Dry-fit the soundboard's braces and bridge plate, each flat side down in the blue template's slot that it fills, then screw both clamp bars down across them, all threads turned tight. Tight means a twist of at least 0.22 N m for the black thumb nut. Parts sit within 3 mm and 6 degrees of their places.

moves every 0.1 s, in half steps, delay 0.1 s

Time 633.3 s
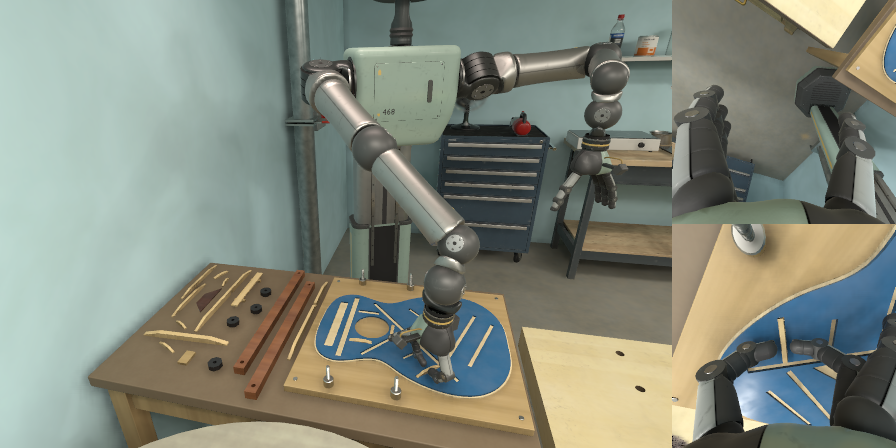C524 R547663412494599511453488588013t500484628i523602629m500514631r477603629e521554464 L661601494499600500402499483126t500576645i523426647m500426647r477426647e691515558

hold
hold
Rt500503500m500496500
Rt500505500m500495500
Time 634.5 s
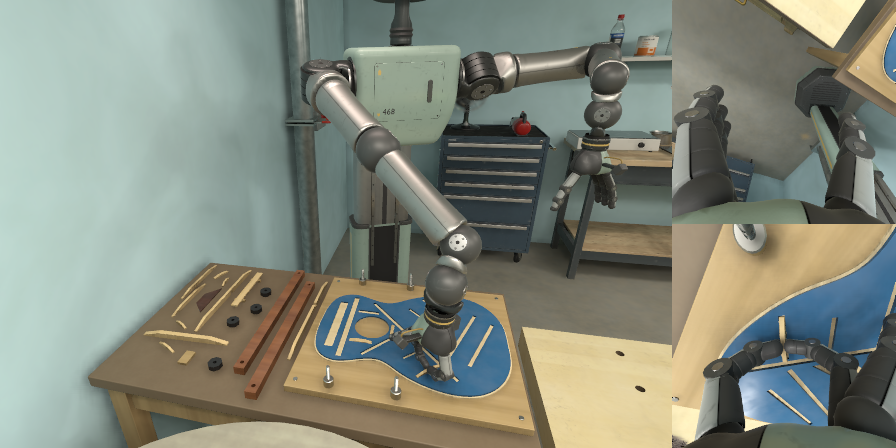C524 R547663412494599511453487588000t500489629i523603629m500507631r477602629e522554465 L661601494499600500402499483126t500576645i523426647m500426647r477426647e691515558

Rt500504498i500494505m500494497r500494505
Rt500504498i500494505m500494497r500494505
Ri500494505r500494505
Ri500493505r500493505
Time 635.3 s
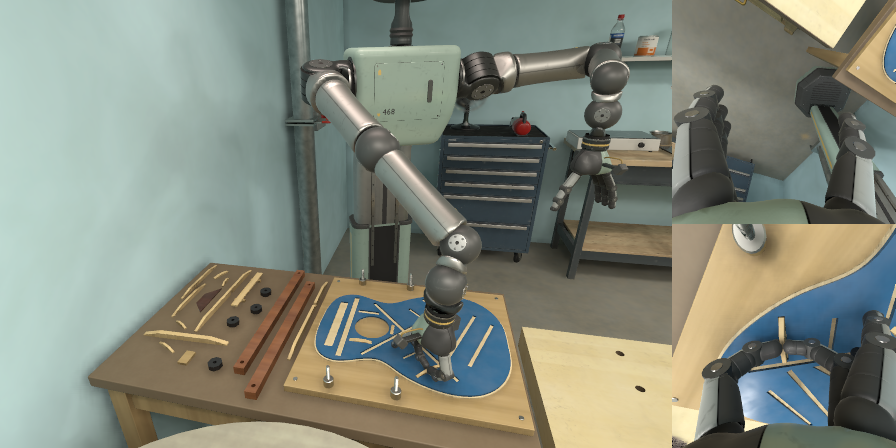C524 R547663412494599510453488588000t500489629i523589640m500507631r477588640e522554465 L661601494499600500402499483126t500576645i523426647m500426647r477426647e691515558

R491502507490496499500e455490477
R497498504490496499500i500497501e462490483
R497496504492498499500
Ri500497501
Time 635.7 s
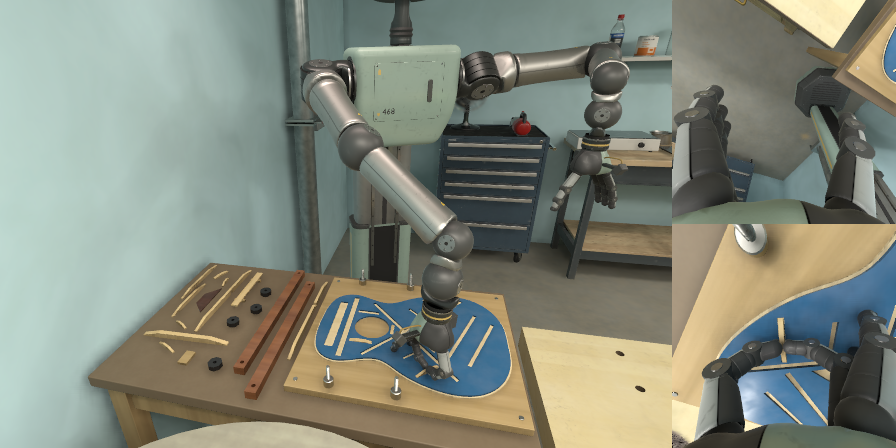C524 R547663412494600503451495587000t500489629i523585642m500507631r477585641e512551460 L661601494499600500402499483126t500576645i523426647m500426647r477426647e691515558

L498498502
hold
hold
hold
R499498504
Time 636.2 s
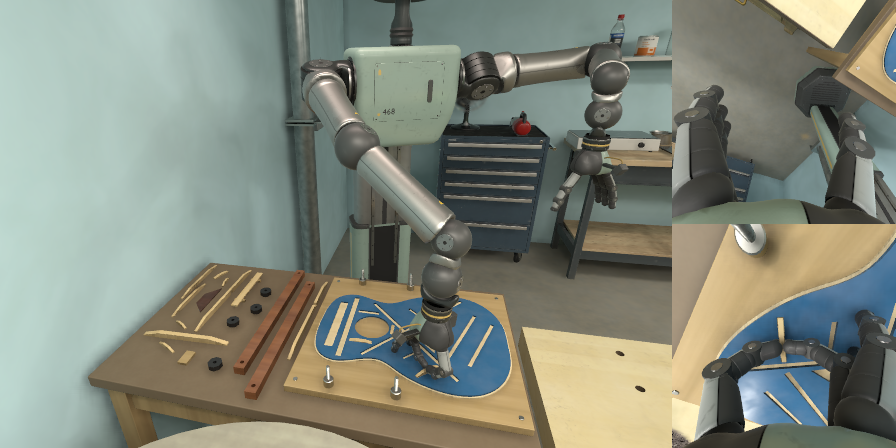C524 R547663412494600502451495587000t500489629i523583642m500507631r477585641e510551459 L661601494499600500402499483126t500576645i523426647m500426647r477426647e691515558

R499496504
R498496502500500500500
R498498502
hold
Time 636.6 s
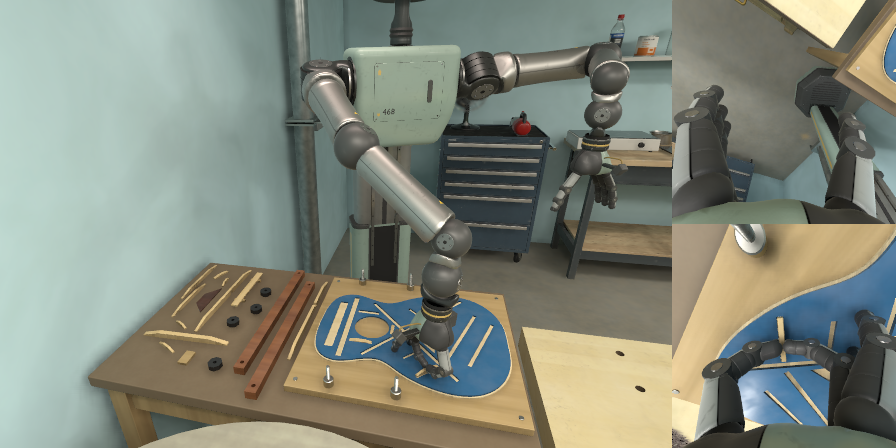C524 R546662412494600502451495587000t500489629i523583642m500507631r477584642e510550459 L661601494499600500402499483126t500576645i523426647m500426647r477426647e691515558

hold
hold
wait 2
R498500502
hold
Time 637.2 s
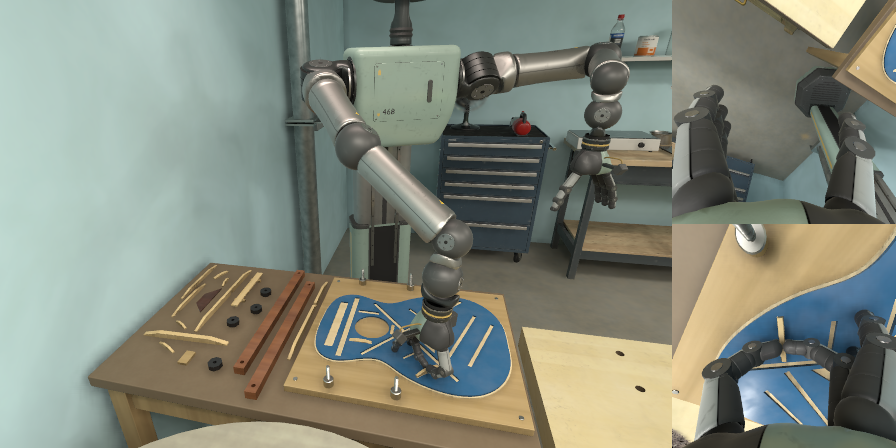C524 R547662412494600502451495587000t500489629i523583642m500507631r477584642e511550460 L661601494499600500402499483126t500576645i523426647m500426647r477426647e691515558

R498498502
hold
hold
R498500502
R499502504
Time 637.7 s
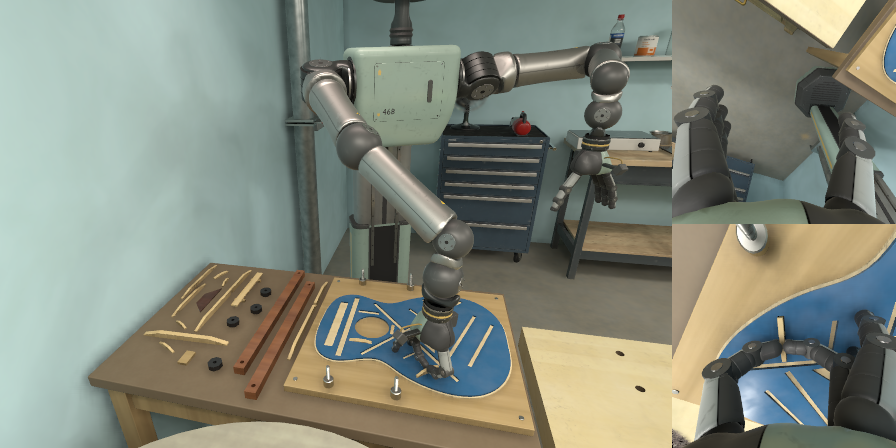C524 R547662412494600502451495587000t500489629i523583642m500507631r477584642e511551460 L661601494499600500402499483126t500576645i523426647m500426647r477426647e691515558

R499502504
R497504504
hold
hold
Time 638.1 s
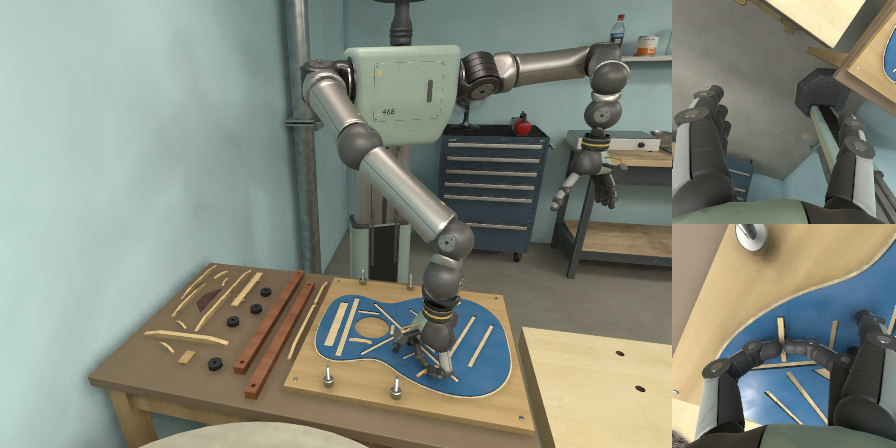C524 R547663412494600503451495587000t500489629i523583642m500507631r477584642e512551460 L661601494499600500402499483126t500576645i523426647m500426647r477426647e691515558

hold
hold
hold
Rt500502499m500497499r500499501
Rt500499500m500499500r500501500
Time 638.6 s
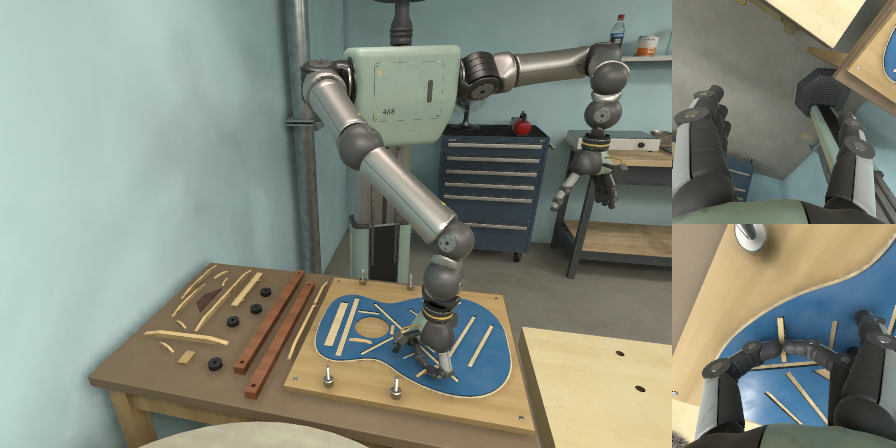C524 R547663412494600503451494587000t500489629i523583642m500507631r477584642e512551460 L661601494499600500402499483126t500576645i523426647m500426647r477426647e691515558

Rm500501500r500500499
Rr500499500
Rt500498500m500502500
Rt500498500m500502500r500500501
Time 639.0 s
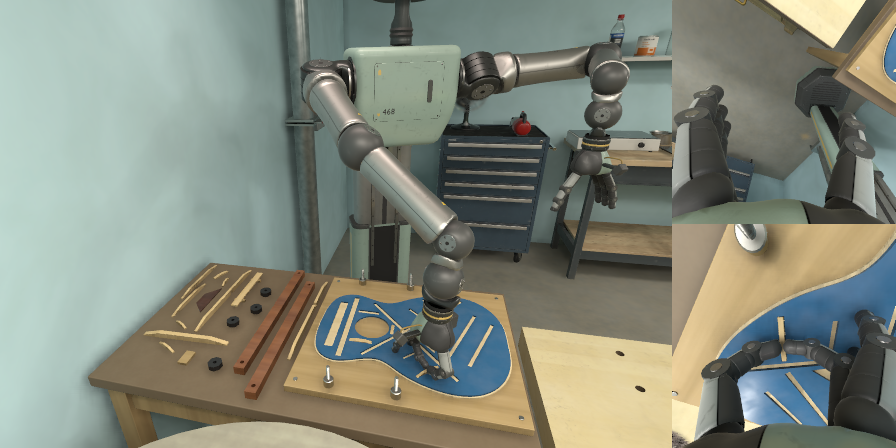C524 R547663412494600503451494587001t500488629i523583642m500507631r477585641e512551460 L661601494499600500402499483126t500576645i523426647m500426647r477426647e691515558

Rt500495500i500501499m500506500
Ri500506497m500507500r500508495
Rt500497500i500513492r500511492
Ri500513492m500503500r500514490
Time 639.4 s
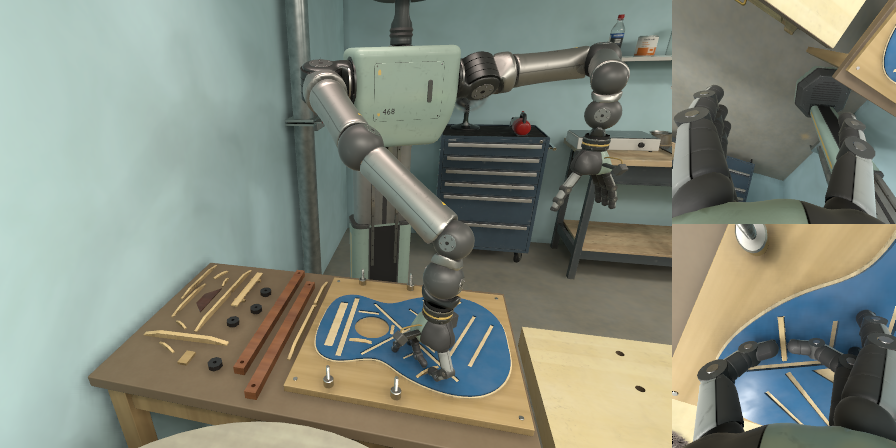C524 R547663412494600503451495587012t500484630i523588640m500513631r477590638e512551460 L661601494499600500402499483126t500576645i523426647m500426647r477426647e691515558

Ri500512492r500512492
Ri500508494r500506496
Ri500506495r500504497
hold
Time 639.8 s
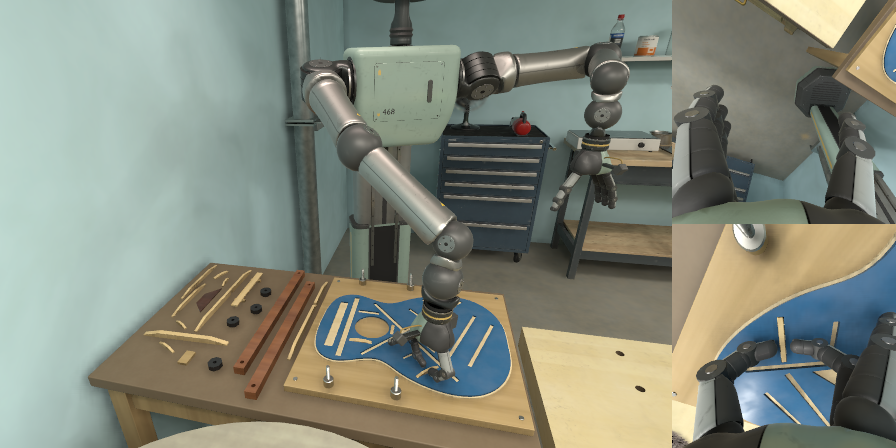C524 R547663412494600502451495587013t500483629i523600632m500514631r477601631e511551460 L661601494499600500402499483126t500576645i523426647m500426647r477426647e691515558

Ri500504496
Ri500504496
hold
R495490505
R489476505
R469468506500504500500
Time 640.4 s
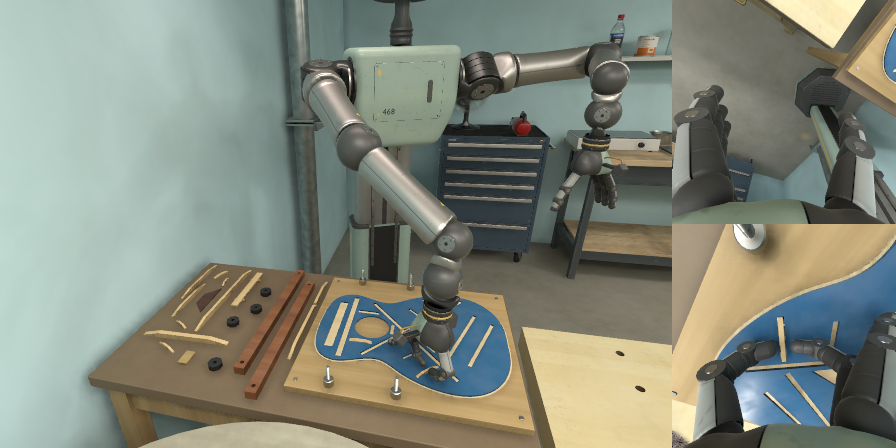C524 R547663412494600502451495587013t500483629i523600632m500514631r477602630e511551460 L661601494499600500402499483126t500576645i523426647m500426647r477426647e691515558

R441466511500510500500
R416474519502516500500
R398486521502520500500
R392496524502522500500
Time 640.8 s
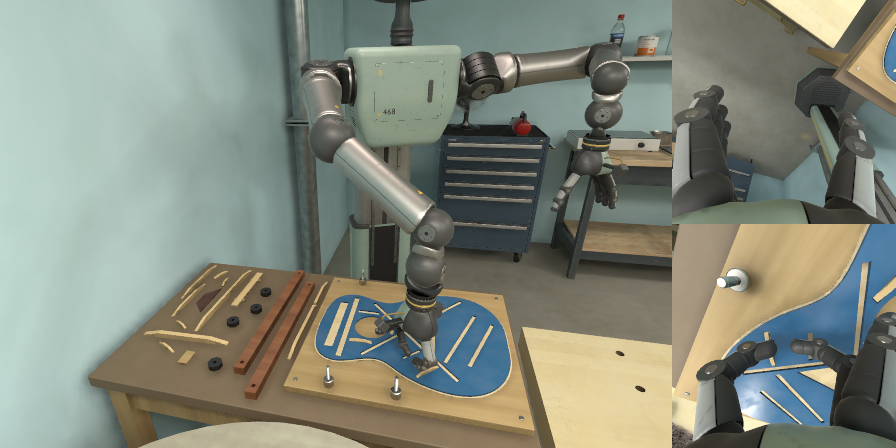C524 R536657414494600502457495590013t500483629i523599632m500514631r477602630e494545455 L661601494499600500402499483126t500576645i523426647m500426647r477426647e691515558

R392498524502524498500
R394498523504522498500
R392500522504522499500
R392500522502524500500
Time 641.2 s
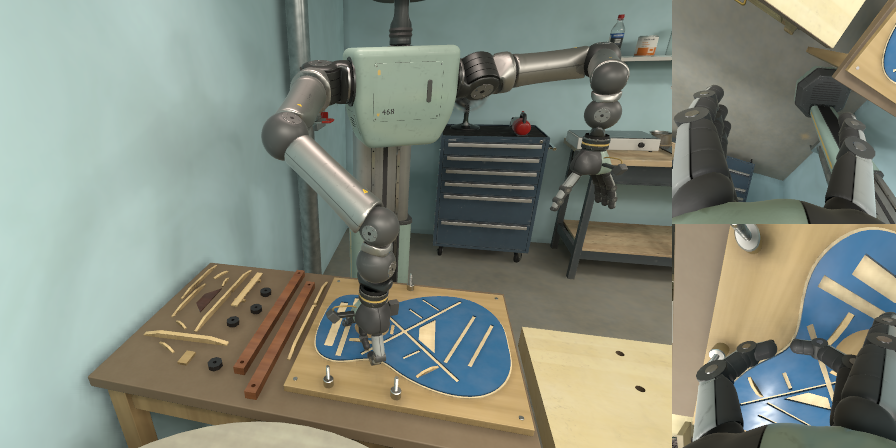C524 R510656419496600505474494596013t500483629i523599632m500514631r477602630e465543458 L661601494499600500402499483126t500576645i523426647m500426647r477426647e691515558

R390500522502524500500
R392498524502522500500
R392498524502522500500e428488533
R394498521502522498500e436488532
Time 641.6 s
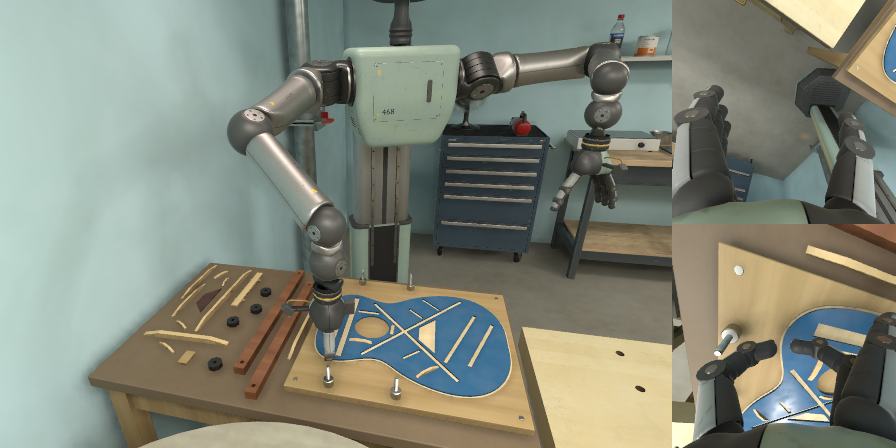C524 R490656422496600507490493599013t500483629i523599632m500514631r477602630e451542463 L661601494499600500402499483126t500576645i523426647m500426647r477426647e691515558

R392498522502524498500
R392500522502524500500
R390500522502524500500
R394498521502522500500
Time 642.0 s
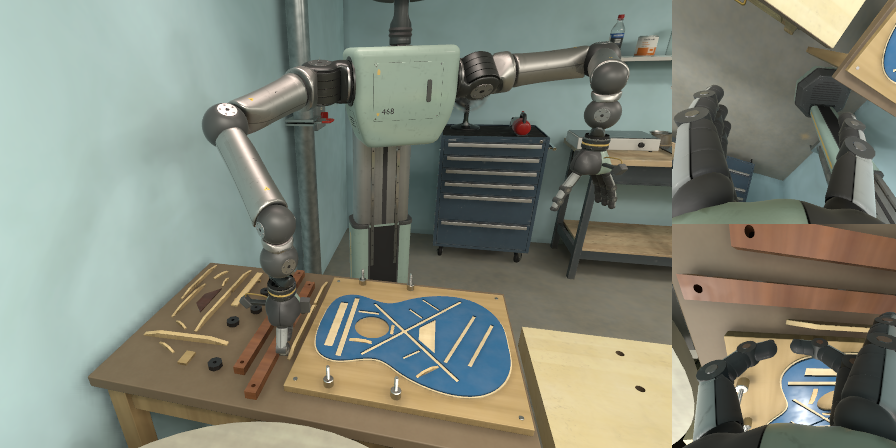C524 R464656427499600509509491599013t500483629i523599632m500514631r477602630e434539474 L661601494499600500402499483126t500576645i523426647m500426647r477426647e691515558

R394498523502522498500
R392498524500522498500
R394498523500522500500
R392500522502524500500
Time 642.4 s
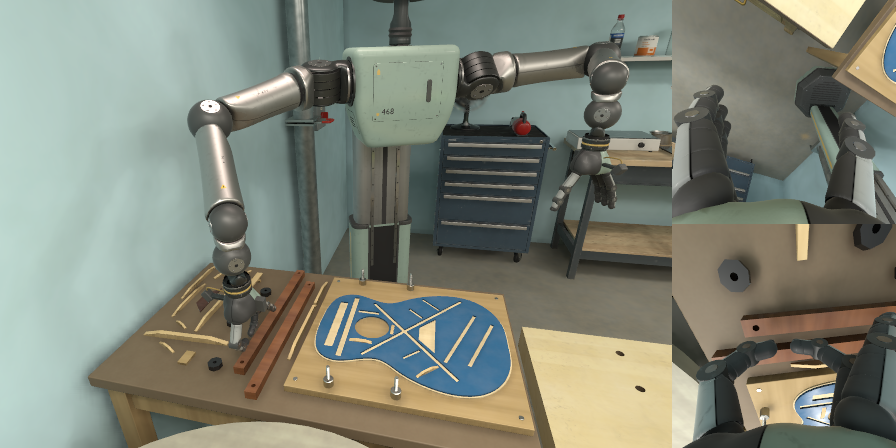C524 R444656431501600510524490597013t500483629i523599632m500514631r477602630e426538481 L660601494499600500402499483126t500576645i523426647m500426647r477426647e691515558

R392500522502524500500
R396498521500522498500
R392500524500522498500
R400506521500522500500
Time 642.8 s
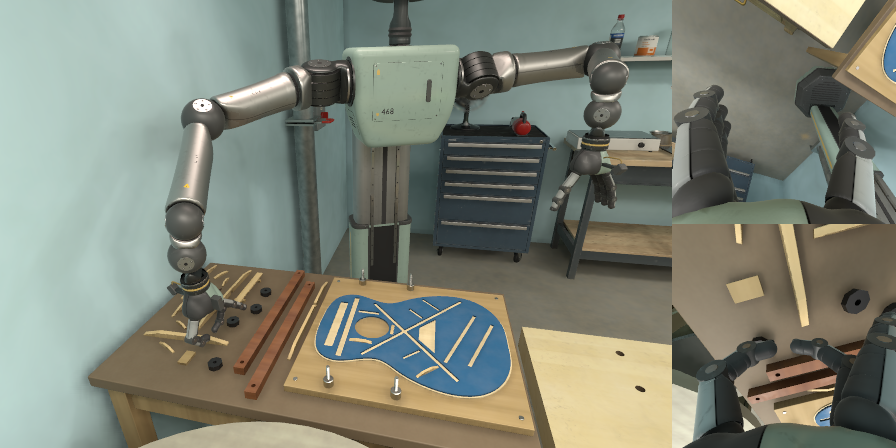C524 R421656435504599510540489591013t500483629i523599632m500514631r477602630e421538487 L660601494500600500402499483126t500576645i523426647m500426647r477426647e691515558

R406514520500522500500
R419520516500518500500
R433522514500514500500e524530481
R447518513500512500500
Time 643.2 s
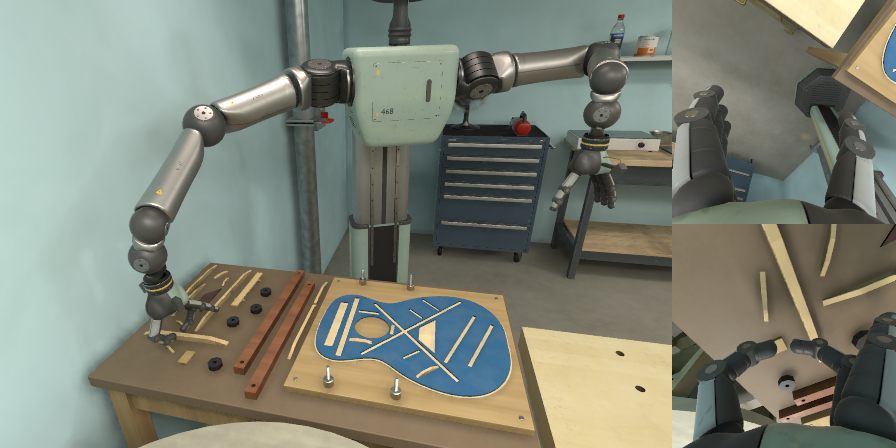C524 R400660439506599510553488584013t500483629i523599632m500514631r477602630e421543487 L660601494500600500402500483126t500576645i523426647m500426647r477426647e691515558

R461512509500508500500
R475508507
hold
hold
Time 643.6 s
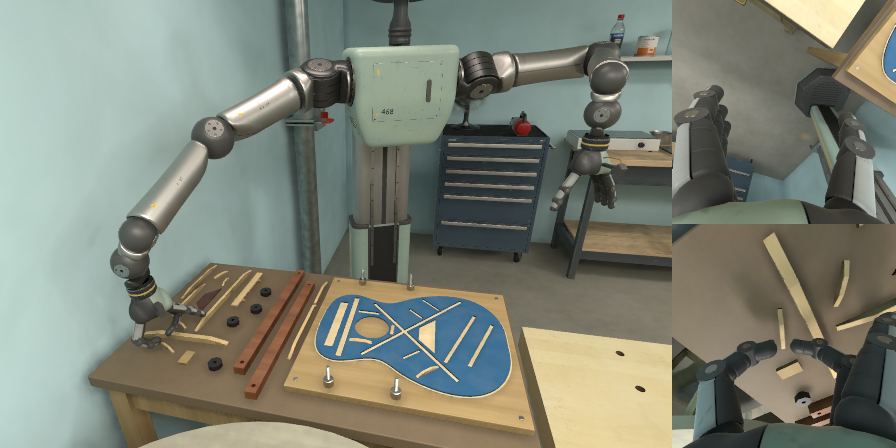C524 R391663441508599510558487580013t500483629i523599632m500514631r477602630e426549484 L660601494500600500402500483126t500576645i523426647m500426647r477426647e691515558

hold
hold
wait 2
R504498501
hold
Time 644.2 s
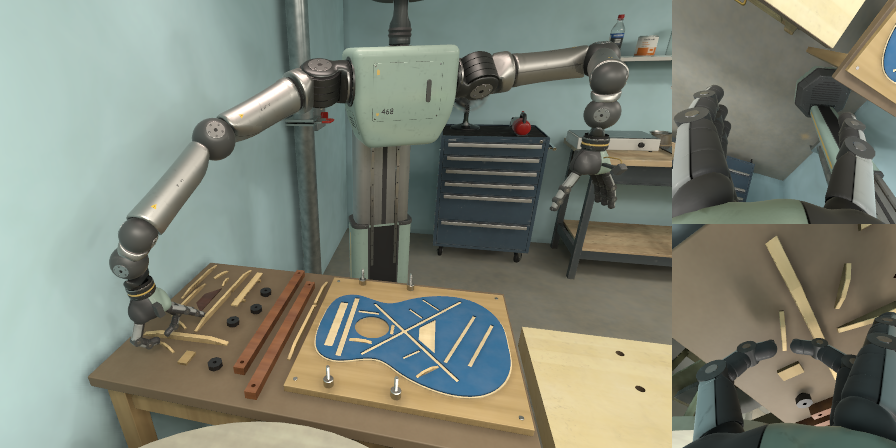C524 R391663441507599510558487580013t500483629i523599632m500514631r477602630e427549484 L660601494500600500402500483126t500576645i523426647m500426647r477426647e691515558

hold
hold
R501506504
R501514504
R502518504
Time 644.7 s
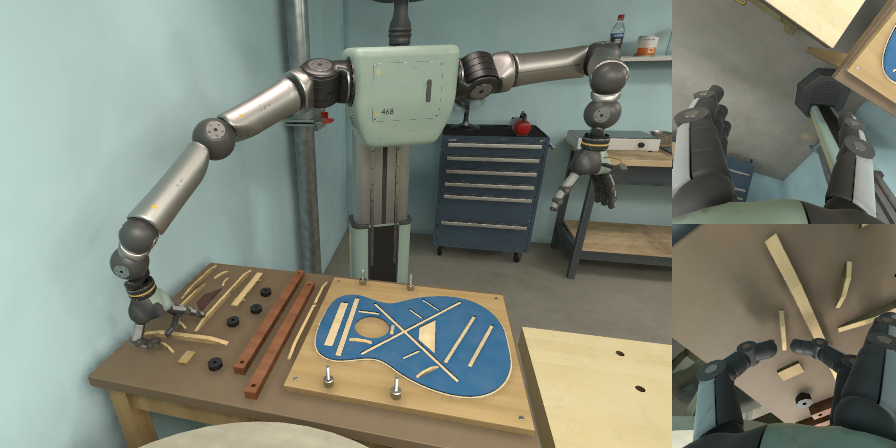C524 R391664440507599510558487580013t500483629i523599632m500514631r477602630e427550484 L660601494500600500402500483126t500576645i523426647m500426647r477426647e691515558

R502518504
R502516502
R501510504
R500504502
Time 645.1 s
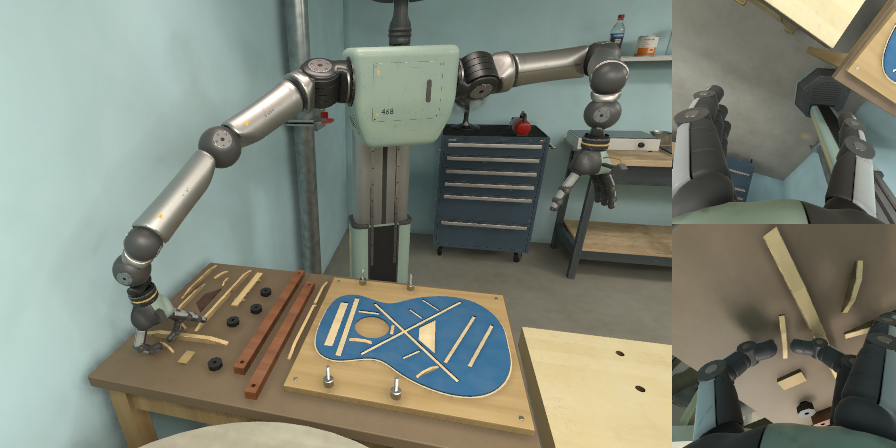C524 R391668441508599510558487580013t500483629i523599632m500514631r477602630e430554482 L660601494500600500402500483126t500576645i523426647m500426647r477426647e691515558

R501500504
hold
R501498504500502500500
R500498502
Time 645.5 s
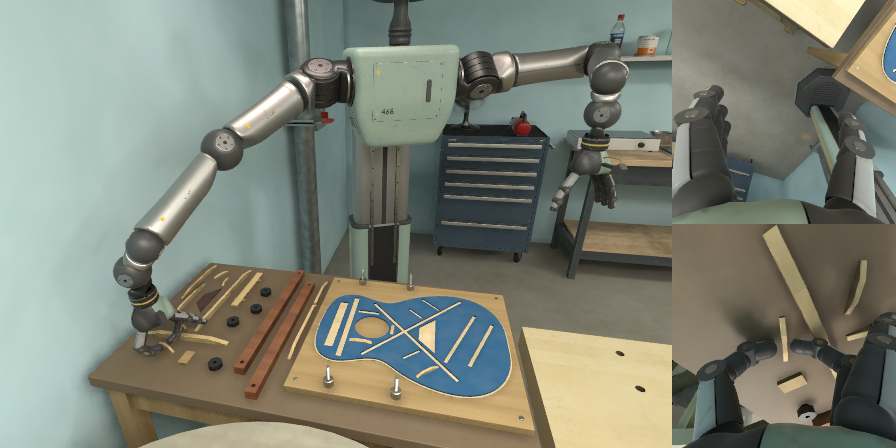C524 R391669441507599510558487580013t500483629i523599632m500514631r477602630e431555482 L660601494500600500402500483126t500576645i523426647m500426647r477426647e691515558

hold
hold
R502498504
hold
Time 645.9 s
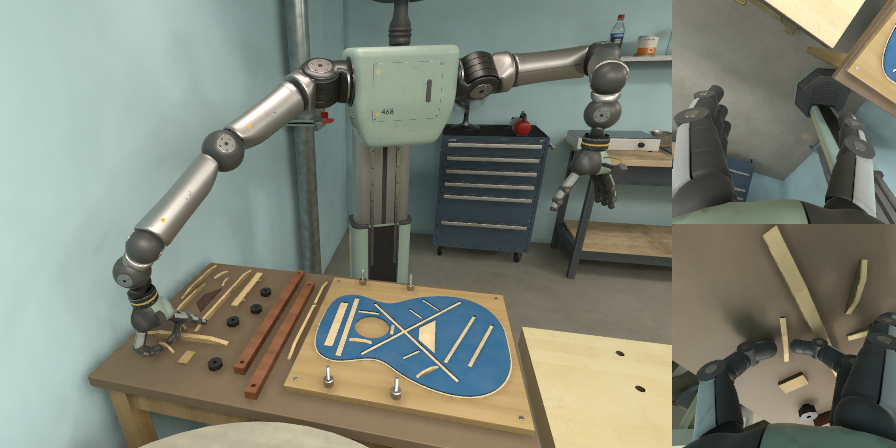C524 R391669441508599510559487580013t500483629i523599632m500514631r477602630e431556482 L660601494500600500402500483126t500576645i523426647m500426647r477426647e691515558

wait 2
Rt500504499i500503497m500496499
Rt500506499m500494499
hold
Rt500504500m500495500
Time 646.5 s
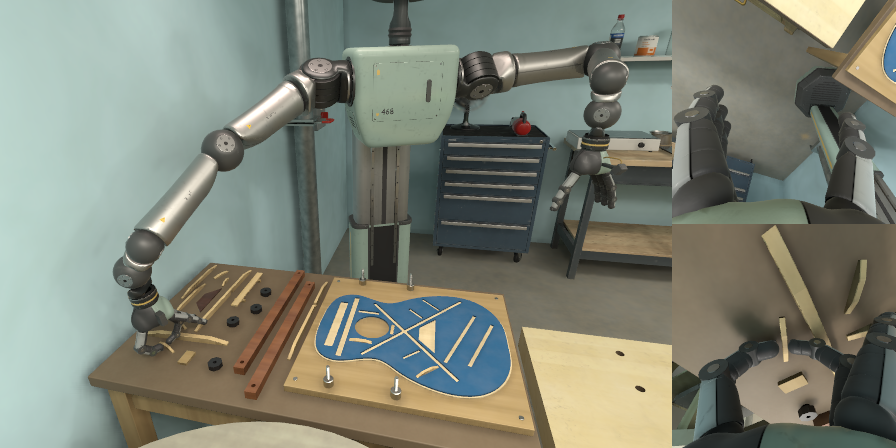C524 R391669441508599510559487580006t500487629i523599632m500511630r477602630e431556482 L660601494500600500402500483126t500576645i523426647m500426647r477426647e691515558

Rt500503500m500495500
Rt500503500m500495500
Rt500499499m500499499
Rt500501498i500502498m500496497r500497503
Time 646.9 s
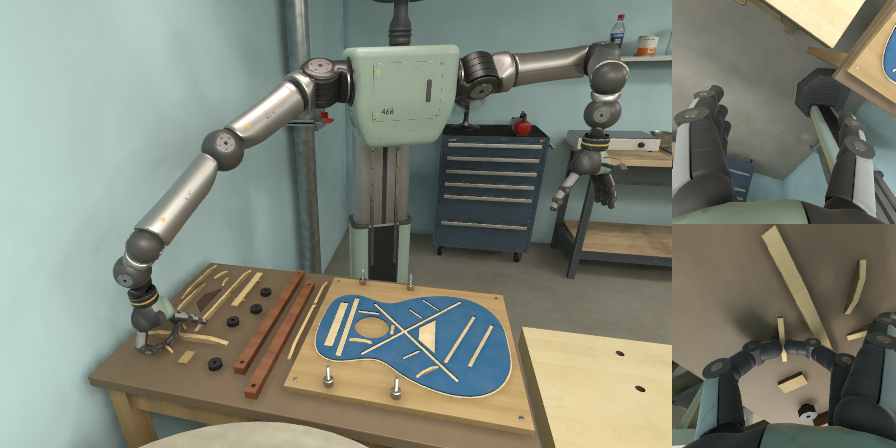C524 R391669441508599510559487580001t500489629i523599633m500508631r477602630e431556482 L660601494500600500402500483126t500576645i523426647m500426647r477426647e691515558

Rt500502498i500498501m500495496r500494505
Ri500496503
Rt500503499i500496503m500496498r500494505
Ri500498501r500494505
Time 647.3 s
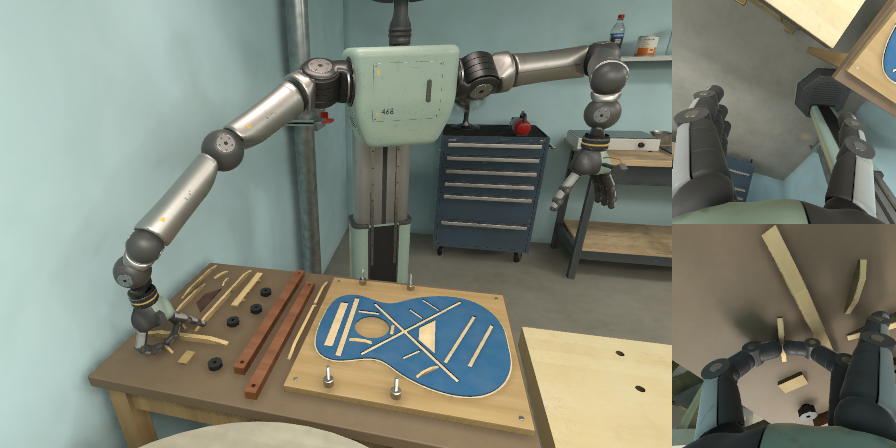C524 R391669441508599510559487580000t500489628i523592638m500507630r477596634e431556482 L660601494500600500402500483126t500576645i523426647m500426647r477426647e691515558

Rr500493505
R504492503i500501499r500496503
R509478505500498500500
R521466509500492500500r500498501
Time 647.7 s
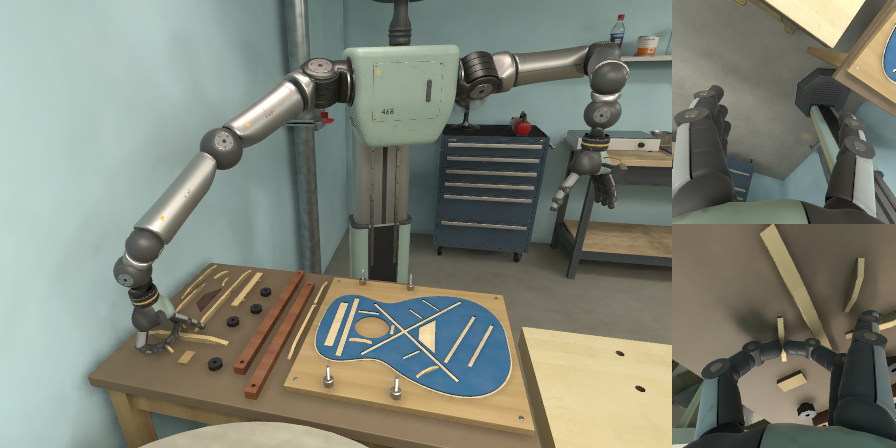C524 R392668441507599510559487580000t500489629i523588641m500507630r477591639e430555482 L660601494500600500402500483126t500576645i523426647m500426647r477426647e691515558

R546458512500482500500m500495498r500499500
R573460517500468500500
R593474519500458500500t500503498r500498501
R605488521500452500500r500495503
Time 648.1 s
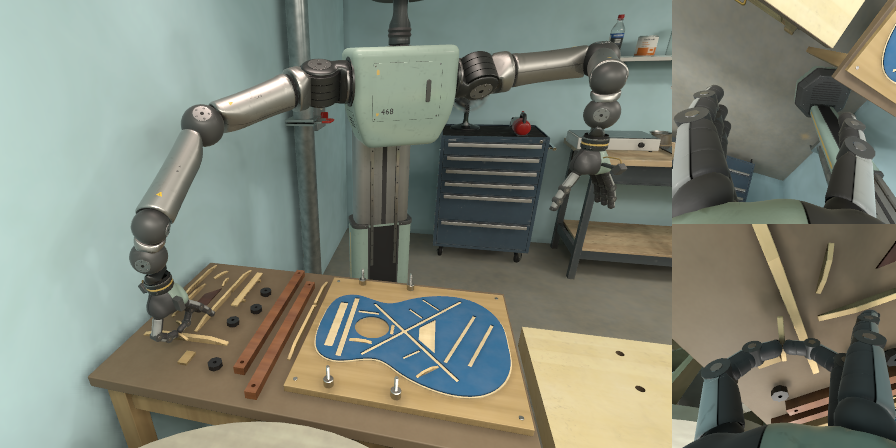C524 R406660444504599511540488591000t500489629i523587641m500507631r477590639e418540492 L660600494500600500402500483126t500576645i523426647m500426647r477426647e691515558

R607496519500450500500
R607498519502450498500
R605498519502452498500
R604498523500452500500r500498501
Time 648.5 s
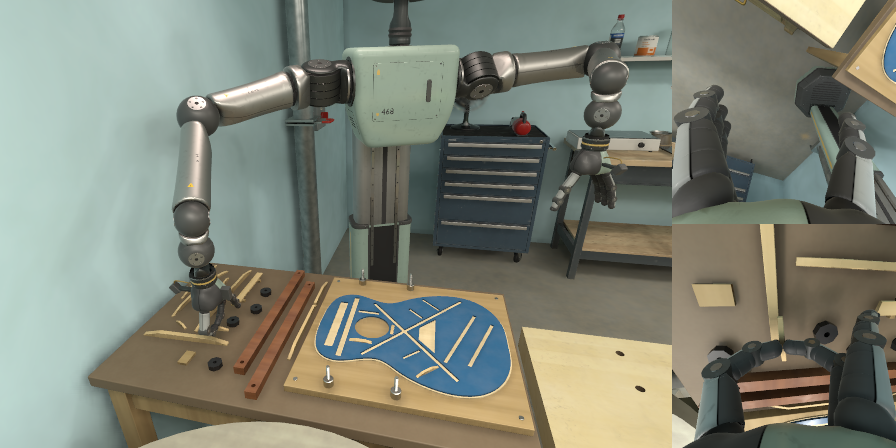C524 R426660447501599512509488599000t500489629i523587641m500507631r477585642e416537493 L660601494500600500402500483126t500576645i523426647m500426647r477426647e691515558

R604498523500452500500
R605498521500452498500
R603498519500452498500
R605498521500450500500
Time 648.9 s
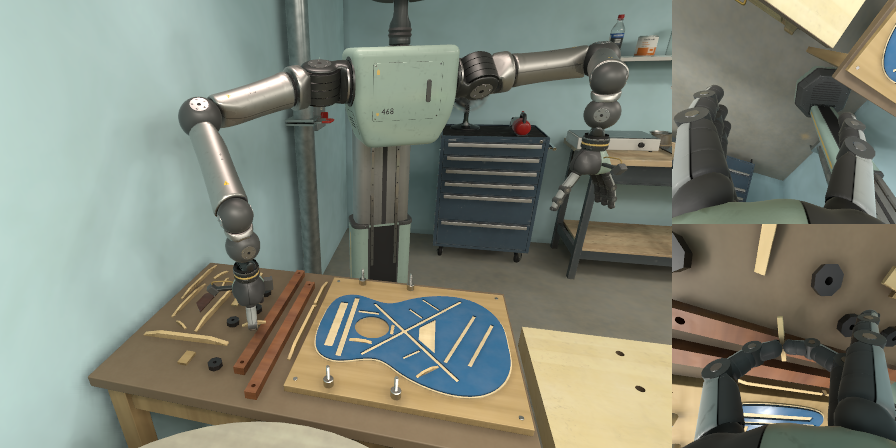C524 R448659451497599511473489596000t500489629i523587641m500507631r477584643e418538490 L660601494500600500402500483126t500576645i523426647m500426647r477426647e691515558

R605498521500450500500
R601498521502452500500
R602500523502452500500
R603500521500452500500
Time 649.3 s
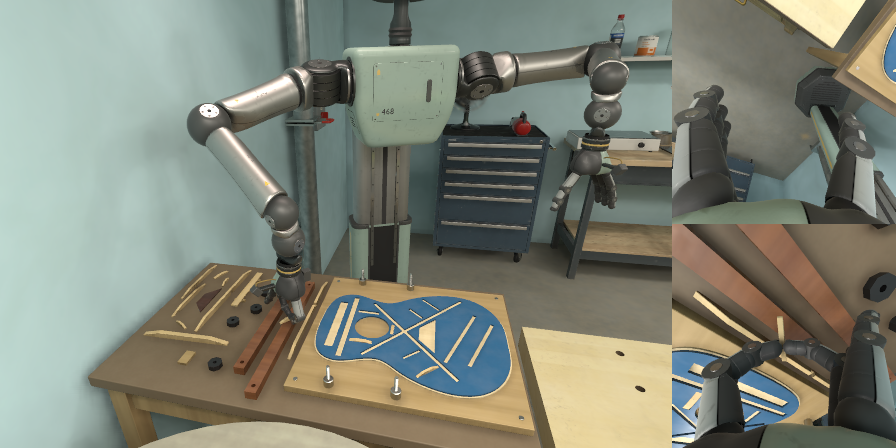C524 R471659456493599509440488579000t500489629i523587641m500507631r477584643e426541482 L661601494500600500402500483126t500576645i523426647m500426647r477426647e691515558

R601498521500452500500e568514445
R603498521500452500500
R603498521500452500500
R602500523500452500500
